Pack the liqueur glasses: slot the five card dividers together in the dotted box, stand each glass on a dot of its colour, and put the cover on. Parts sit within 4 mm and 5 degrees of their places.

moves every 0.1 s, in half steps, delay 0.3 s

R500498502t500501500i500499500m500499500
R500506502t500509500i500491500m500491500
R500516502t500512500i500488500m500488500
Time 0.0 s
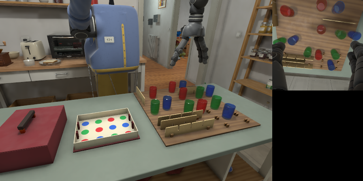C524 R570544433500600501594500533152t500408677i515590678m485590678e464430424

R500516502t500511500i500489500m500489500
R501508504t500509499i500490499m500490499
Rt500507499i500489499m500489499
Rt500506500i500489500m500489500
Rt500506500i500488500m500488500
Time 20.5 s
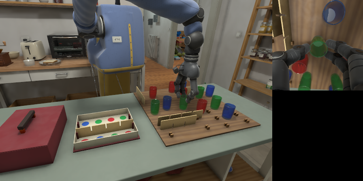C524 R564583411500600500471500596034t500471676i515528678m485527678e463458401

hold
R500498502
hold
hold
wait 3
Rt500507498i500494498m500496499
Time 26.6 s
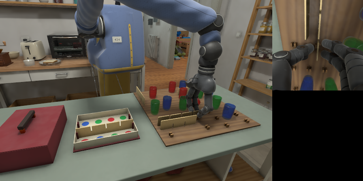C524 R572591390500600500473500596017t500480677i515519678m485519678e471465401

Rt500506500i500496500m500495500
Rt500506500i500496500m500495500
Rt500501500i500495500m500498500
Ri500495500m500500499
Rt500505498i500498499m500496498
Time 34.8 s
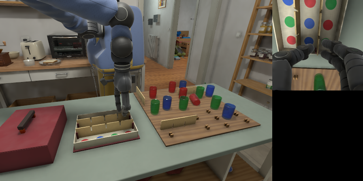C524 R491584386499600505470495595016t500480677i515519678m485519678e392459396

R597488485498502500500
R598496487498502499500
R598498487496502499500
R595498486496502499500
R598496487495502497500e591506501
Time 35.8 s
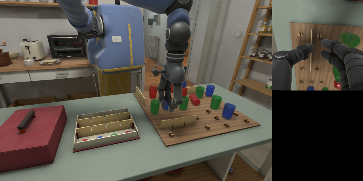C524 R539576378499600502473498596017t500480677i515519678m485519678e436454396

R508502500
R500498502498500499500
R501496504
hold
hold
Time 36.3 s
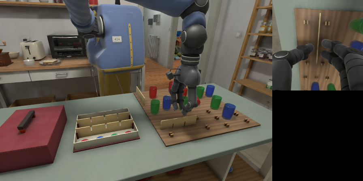C524 R549578376499600501474499596017t500480677i515519678m485519678e448456397

R499510502
R499522502
R499530502
R500532502
R500532502
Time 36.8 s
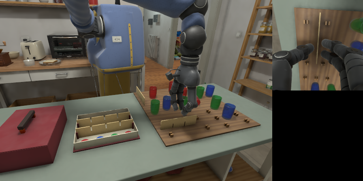C524 R549579376500600500474500596017t500480677i515519678m485519678e448457397

R501528504500502498500
R501524504
R500520502500500500500
R500510502
hold
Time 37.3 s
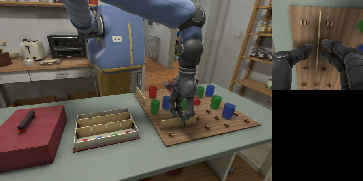C524 R549588376500600500475500597017t500480677i515519678m485519678e448462395

hold
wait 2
Rt500506500i500495500m500494500
hold
Rt500506500i500495500m500494500
Rt500506500i500495500m500494500
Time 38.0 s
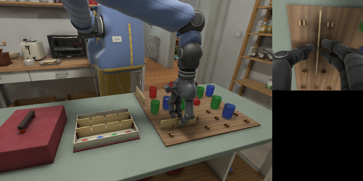C524 R549590376500600500474500597016t500480677i515519678m485519678e449464394

Rt500506500i500495500m500494500
Rt500505500i500495500m500494500
Rt500502499i500499500m500498499
Rt500507497i500496498m500495497
Rt500512494i500493496m500491495
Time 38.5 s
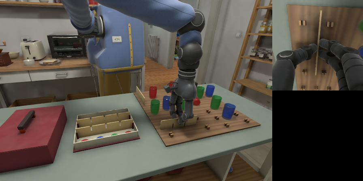C524 R549590376500600500474500597000t500488678i515512678m485511679e449464394

Rt500515493i500489495m500488495
hold
R500488502
R499472502
R486452503e485472508
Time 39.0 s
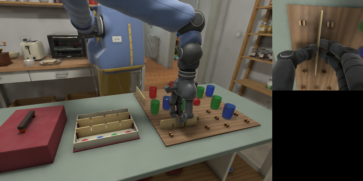C524 R549590376500600500474500597000t500490677i515511678m485510678e449464394

R467434502e465460508
R451436499500508500500e447468502
R440460500500522500500e441486495
R436482499500532500500
R436494497500536502500
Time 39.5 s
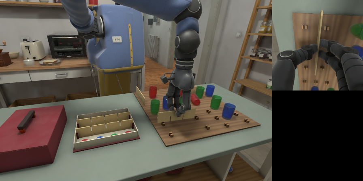C524 R544579376500600500475500597000t500490677i515511678m485510678e444458396

R436496497500538502500
R436498499500536500500
R434496499500536500500
R434496499502536500500e440506500
R436498499502534501500
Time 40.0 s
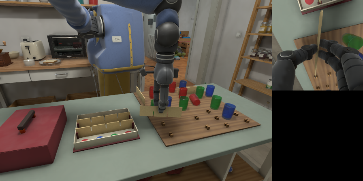C524 R526576374500600499506500600000t500490677i515511678m485510678e426457394

R436498499500534502500e447488509
R436498499500536500500e447480512
R434496499500536500500
R434496499500536500500
R434498499500536502500
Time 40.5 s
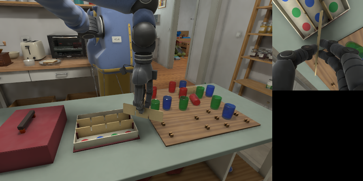C524 R508576373500600500539500592000t500490677i515511678m485510678e408457395

R434498497500536502500
R436498499500534500500e439510510
R436496499500534500500
R434496499500536502500
R434496497500536502500
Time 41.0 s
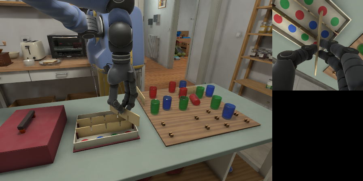C524 R489576372500600500568500573000t500490677i515511678m485510678e391458397

R436496497500536500500
R436498499500536500500e441514518
R434500499500534502500e443512520
R443502501500528502500e450516516
R455508500500520500500e460520512
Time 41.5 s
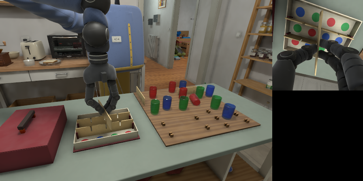C524 R471576371501600500589499546000t500490677i515511678m485510678e373461401

R473508500500512500500
R490502500
R500496502499500502500
hold
hold
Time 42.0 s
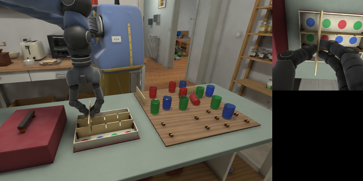C524 R459578370501600501596499528000t500490677i515511678m485510678e361464405

hold
R499498502
R499500502503496493500
R499504502504494489500
R499506502503496493500
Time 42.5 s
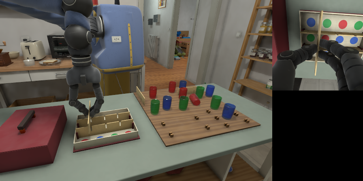C524 R459578370500600500596500528000t500490677i515511678m485510678e361464405

R501508504
R503508503
R501508504
R500508502
R500508502
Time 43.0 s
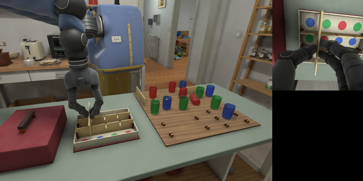C524 R459580371504600502595495531000t500490677i515511678m485510678e357467406

R500508502
R501508504
R503508503
R503508503
R500508502
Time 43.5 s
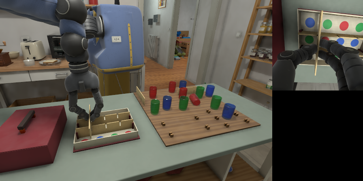C524 R458583370504600502595495531000t500490677i515511678m485510678e357468405

R499508502
R500508502
R500506502e500502500
R500506502
R503506503
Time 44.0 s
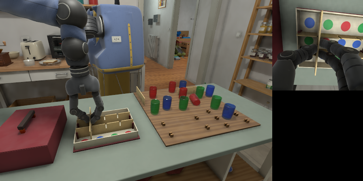C524 R459586371504600502595495531000t500490677i515511678m485510678e358470405

R503508503
R500508502
R500508502
R501508504
R501508504
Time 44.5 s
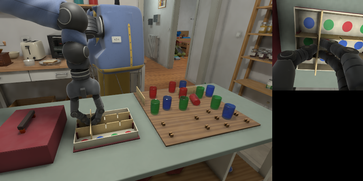C524 R459589371504600502595495531000t500490677i515511678m485510678e358471404

R500508502
hold
R500496502
hold
hold
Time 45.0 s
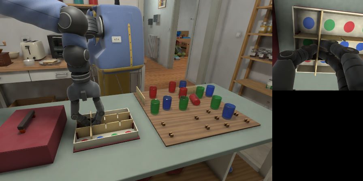C524 R459591371504600502595495531000t500490677i515511678m485510678e359472404

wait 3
R501498504t500507497i500494498m500494498
R501500504t500501500i500499500m500499500
Rt500499500i500501500m500501500
Rt500497500i500503500m500503500
Rt500496500i500504500m500504500
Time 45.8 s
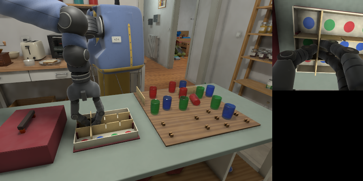C524 R459591371504600502595495531000t500490677i515511678m485510678e358472404

Rt500493500i500507500m500507500
Rt500497500i500502500m500502500
R501484504t500494500i500504500m500505500
R501464504
R510442516
R523422538e500466510
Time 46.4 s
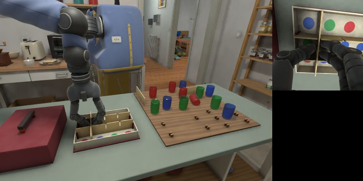C524 R459592371504600502595495531011t500483677i515517678m485516679e358472404

R535432562e510464506
R548458583e522476497
R555482594500502502500e534484488
R556494598e544486486
R556498598500502502500
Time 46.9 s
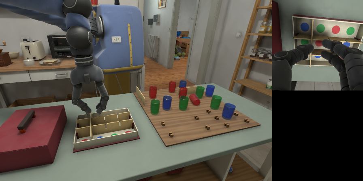C524 R463577378505600501595495531017t500479677i515519678m485519679e359465406

R556500598
R558500599e561488481
R558498599500502500500
R556498600500502502500
R558498599e582486483
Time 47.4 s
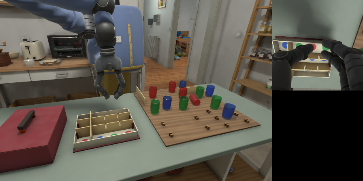C524 R477575404503600500596497529017t500479677i515519678m485519679e372460402

R558500599e589484487
R556498600500502500500e594484488
R556500598e599488491
R558500597502502501500e606490496
R546506582502502501500e590496497
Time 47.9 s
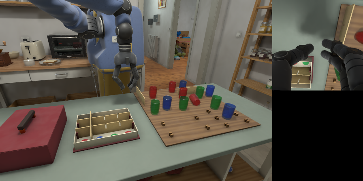C524 R493575430501600500596499528017t500479677i515519678m485519679e396454397

R532510556
R518508531
R507502513
R501498504
hold
